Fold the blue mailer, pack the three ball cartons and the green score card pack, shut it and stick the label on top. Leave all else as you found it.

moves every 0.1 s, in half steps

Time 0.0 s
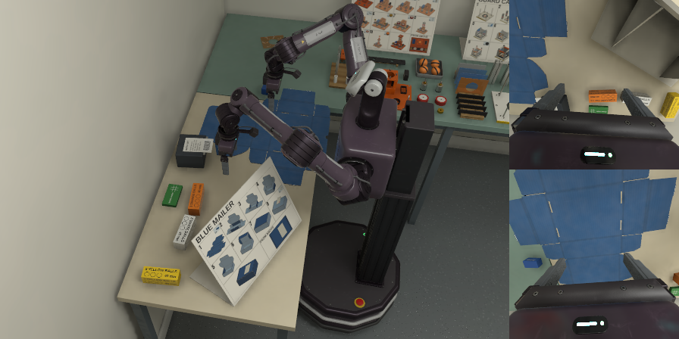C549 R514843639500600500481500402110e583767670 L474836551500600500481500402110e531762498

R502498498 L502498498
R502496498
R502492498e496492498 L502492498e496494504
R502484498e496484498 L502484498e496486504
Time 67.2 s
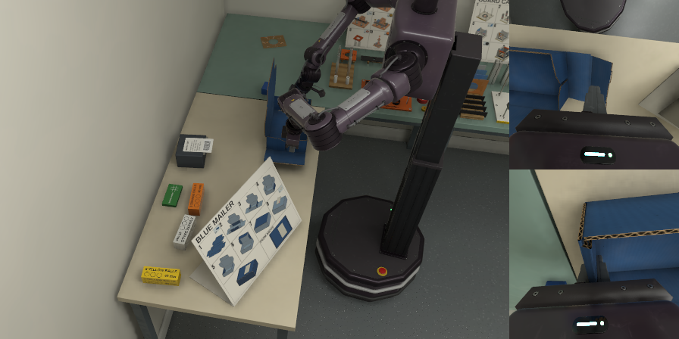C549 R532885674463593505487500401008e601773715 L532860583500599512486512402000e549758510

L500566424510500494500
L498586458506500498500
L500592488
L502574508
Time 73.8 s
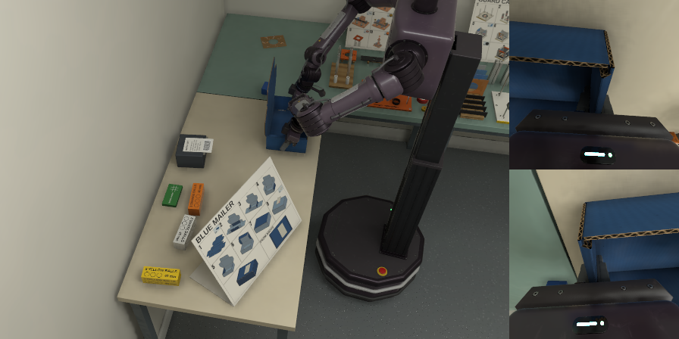C549 R533885674463593505487500401008e601773715 L524885614463593505486500401013e544778545

L502498498500500500493
L502498500500500500494
L502498500500500500495
L502498500500500500495
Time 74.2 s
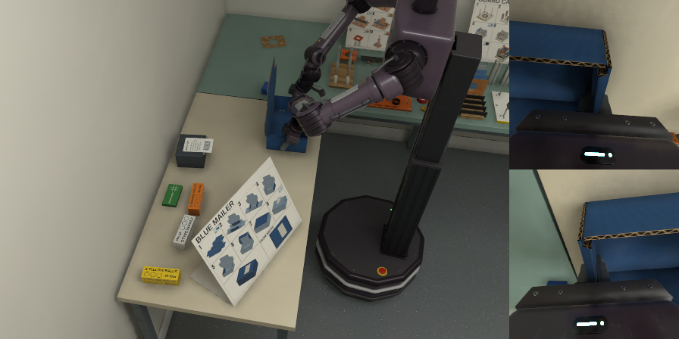C549 R533885675463593505487500401008e601773715 L524885614463593505486500401010e544778545

L502498500500500500495
hold
hold
hold
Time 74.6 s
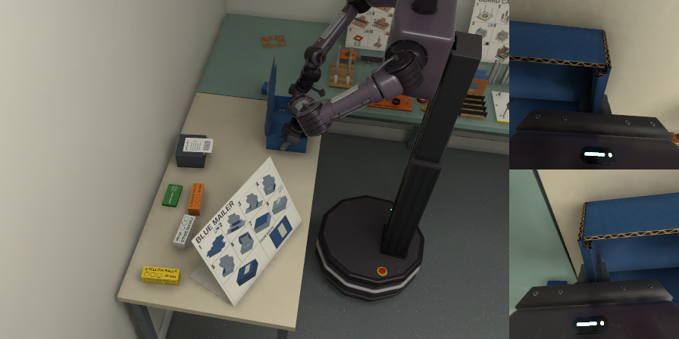C549 R533885675463593505487500401008e601773715 L524885614463593505487500401009e544778545

hold
hold
hold
hold
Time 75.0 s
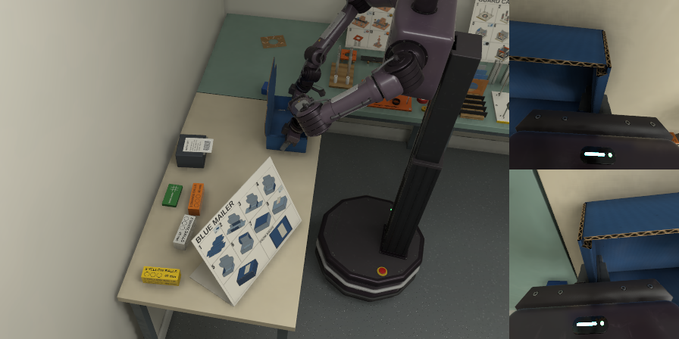C549 R533885675463593505487500401008e601773715 L524885614463593505487500401009e544778545

R502506498500500502505 L502506502502500502505
R502514500500502506500 L502514502502502504500
R502518500500502508500 L504518500502502506500
R502526500502500510500 L504526500502500510500
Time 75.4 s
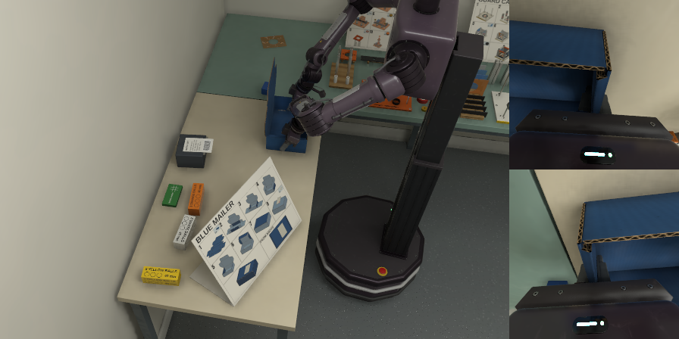C549 R532886675460591506486500401009e602774715 L524886614460592505487500401009e545779545

R502530500502500508500 L504530500502500510500
R504532500500500506500 L504534500
R504532500 L506532500502502506500
R504530500502500504515 L506530500502502506515
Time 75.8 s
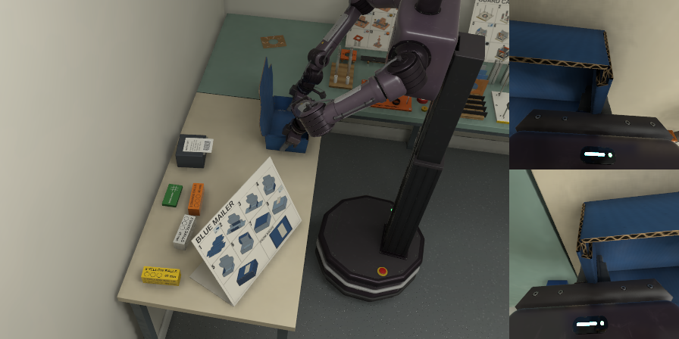C549 R532887675458591506486500401016e602774714 L523887614459591506487500401016e545779546

hold
hold
hold
hold
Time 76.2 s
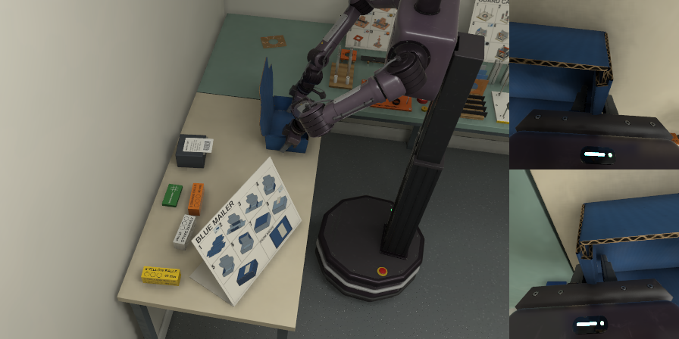C549 R532887675459591505487500401024e602775714 L524887615460591507486502401024e545779545

hold
hold
hold
hold
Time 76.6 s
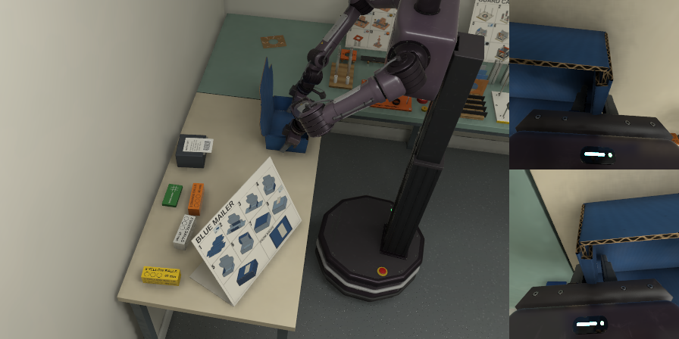C549 R532887675459591505487500401024e602775714 L524887615460591507486502401024e545779545

R504532502 L504532496
R504536502 L504536496
R504538502 L504540496
R504540502
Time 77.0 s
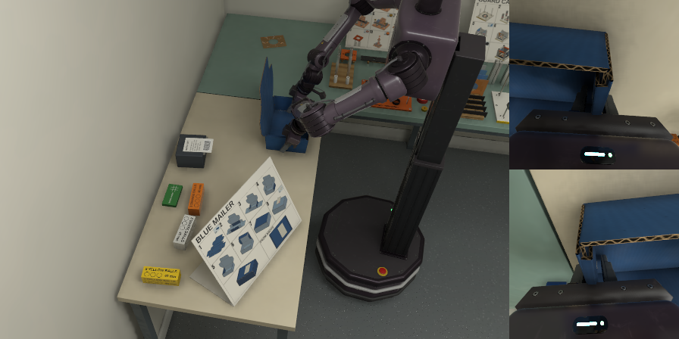C549 R532887675459591505487500401024e602775714 L524887615460591508486502401024e545779546

hold
L502540496
hold
R502536502 L502536494
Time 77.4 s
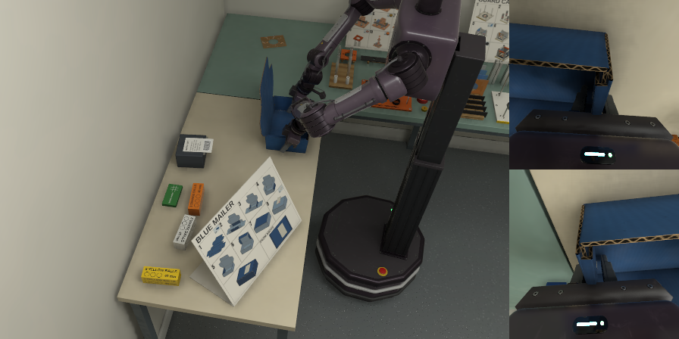C549 R532887674460591505487500401024e602775714 L524887615461592508486503401024e545780545

R502522502502502504500 L502522494496498508500
R502504502502502500500e498496502 L502506494496498504500e500500506
R502488502502500500500 L500490496496500502500
R498476502502500500500 L498476498498500502500
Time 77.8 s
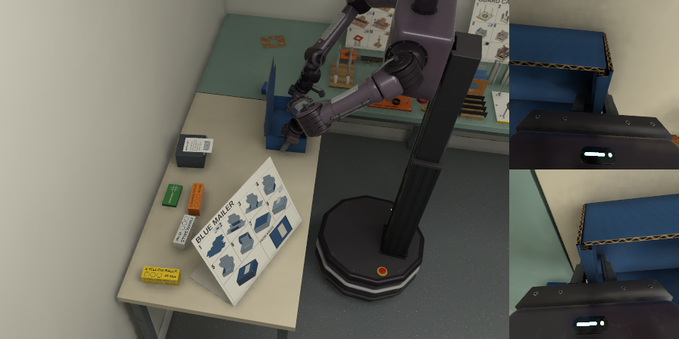C549 R532886675463593505487500401024e601774715 L524887615464593506486501401024e544779545

R504478500 L502478498
hold
L504498496
hold
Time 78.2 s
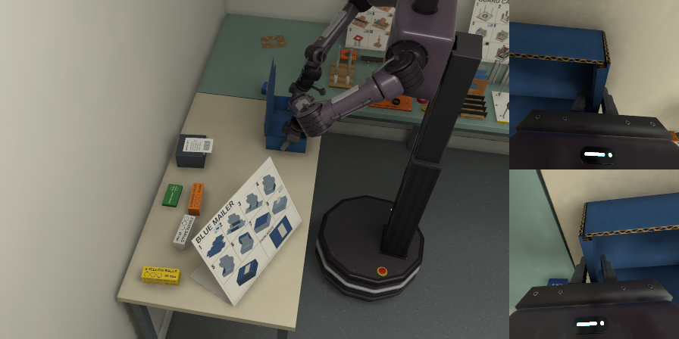C549 R533883675463593505487500401024e602773716 L524884614463593506486500401024e544778544

hold
R500500498
L502502498
L502502496
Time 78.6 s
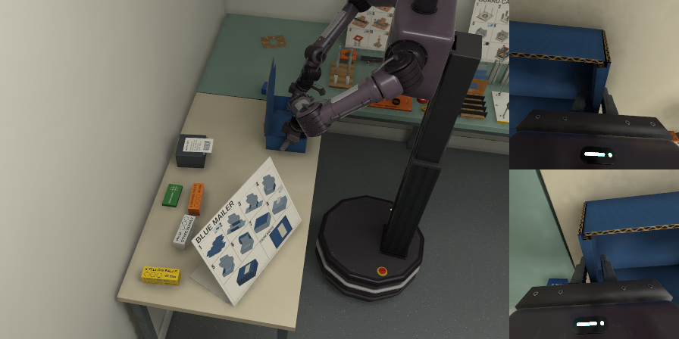C549 R533884675463593505487500401024e602773716 L524884614463593506486500401024e544778544

L502502496
hold
hold
hold
R500514502 L500514502500500502500
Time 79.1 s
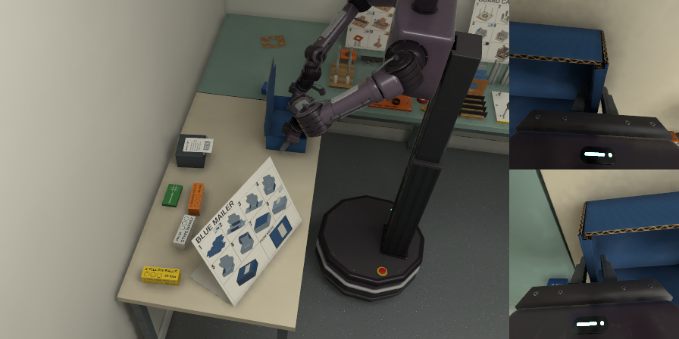C549 R533884675463593505487500401024e602773716 L524884614463593506486500401024e544778544

R500526506500502504500 L500526506500500504500
R502526504500502506500 L500524504500500506500
R502518500502500508500 L500520500502500508500
R504522500502500508500 L502526498502500508500
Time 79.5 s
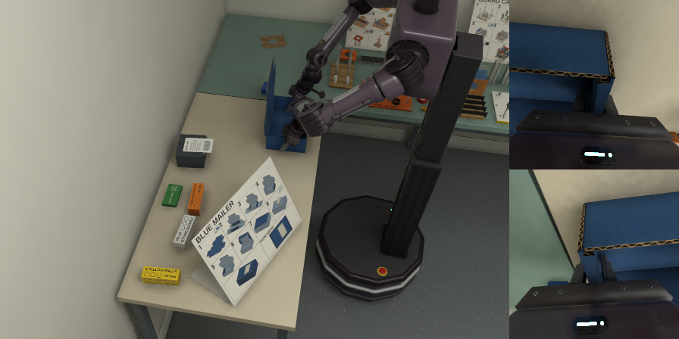C549 R532887675459591506486500401024e602774715 L523887615459591507486501401024e545779546

R506526500 L504530496500500508500
R508528502
R506528502502500504500
R506526502 L504530496
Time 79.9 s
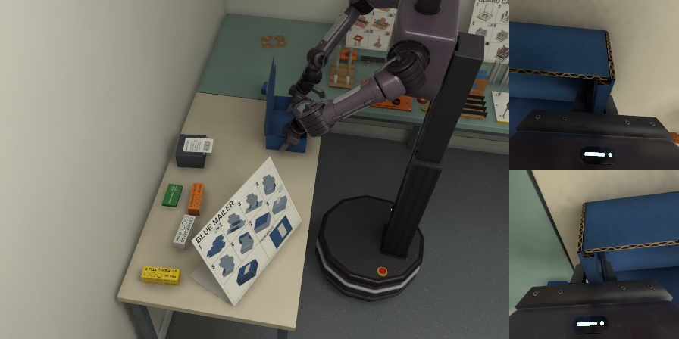C549 R532887675459591505486499401024e602775714 L523887615460591507486502401024e545780546

hold
hold
R506532502 L502534496
R506538502 L502540496
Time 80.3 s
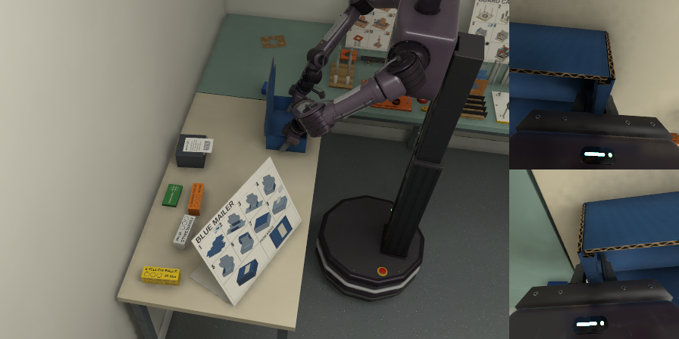C549 R532887675459591505486499401024e602775714 L523887615460591507486502401024e545780546

R506540502 L502544496
R506542502 L502546496
R506542502
hold
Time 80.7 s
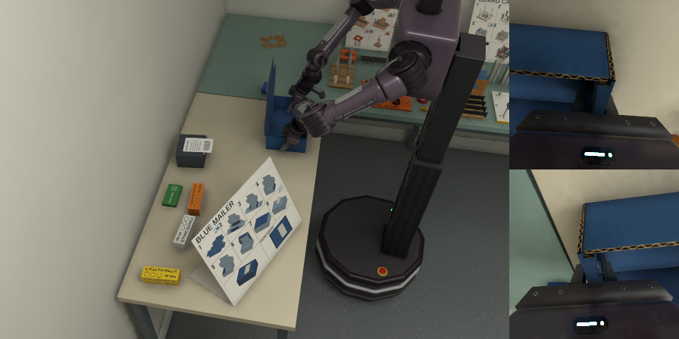C549 R532887675460591505486499401024e602775714 L523888615461592508486502401024e545780546

hold
R504538502 L500538496
R504532502 L500532496
R504518502502500504500e500502498 L500520496498500508500e500502510
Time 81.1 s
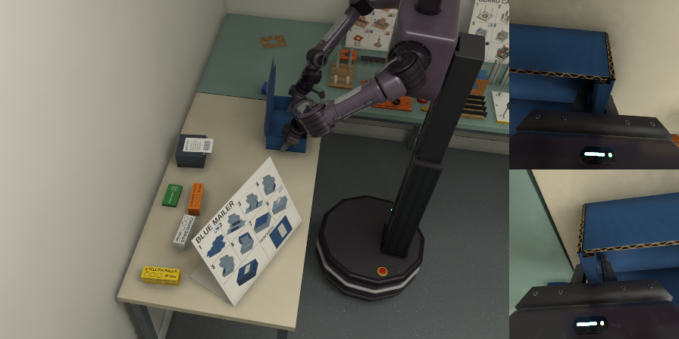C549 R532887675461592505486499401024e602775714 L524887615462592507485502401024e545780546

R504504502502500502500 L500506496498500504500e498498506
R502488502502500500500 L498490496498498504500e498494500
R500474502502500500500 L498478496498498502500
R502476500 L500480498
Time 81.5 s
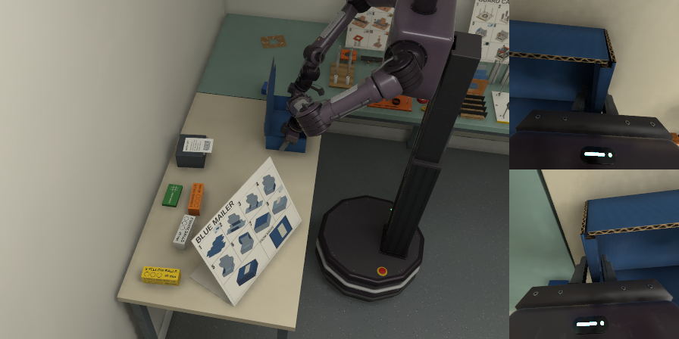C549 R532885676464593505486500401024e602773715 L523885615464593505486500401024e544779545

L504490498
hold
R502500498500500500500
hold
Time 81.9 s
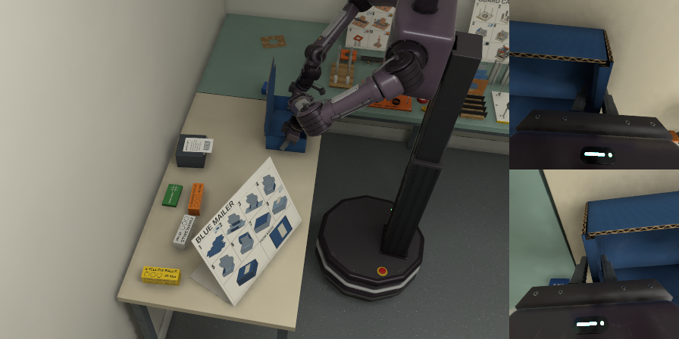C549 R533883676463593505486500401024e602772716 L523884615463593505486500401024e544778545

hold
hold
hold
R502500498 L504500498
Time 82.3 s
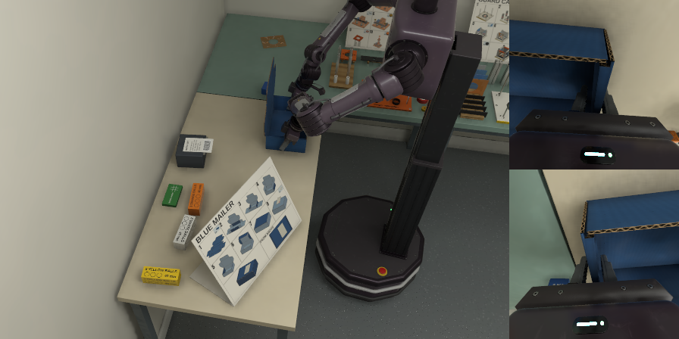C549 R532884676463593505486500401024e602772716 L523884615463593505486500401024e544778545

R502502496 L504500498
hold
L502500498
R500500500
hold
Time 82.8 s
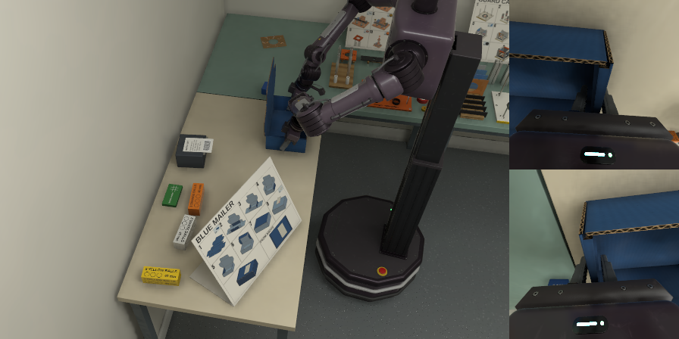C549 R532884676463593505486500401024e602773716 L524884615463593505486500401024e544778545

R502486498 L504486498
R504462498 L506466498
R510430498500500500540 L508436498
R516400498500500500540e516456532 L512408496e486472478
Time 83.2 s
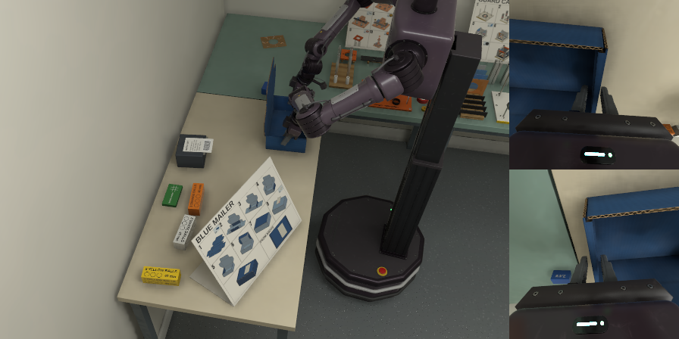C549 R533876675463593505486500401024e604769719 L525876615463593505486500401024e544777542

R522384498500492498540e518444536 L516390494500502498500e484466480
R528384502502480496540e524442536 L518390488500504496500e486466482
R536390510502472494533e534444534 L516394480498504496500e486466480
R544394518502470492500e546442534 L514396470498504494500e486456478
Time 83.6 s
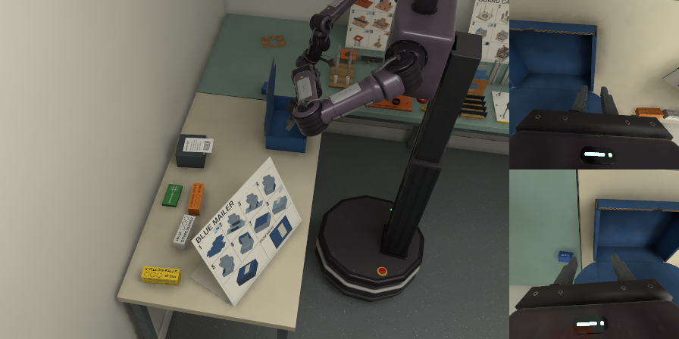C549 R540847677465594500502501400064e611756728 L528850612465594507483501401024e541769536

R552396530502468492500 L514398458498506494500e482428470
R560398540502468494500 L512398444498506494500e488418460
R568402548502470494500 L512402432496506494500e500428442
R576406556502468492500 L512404424498506492500e514418428
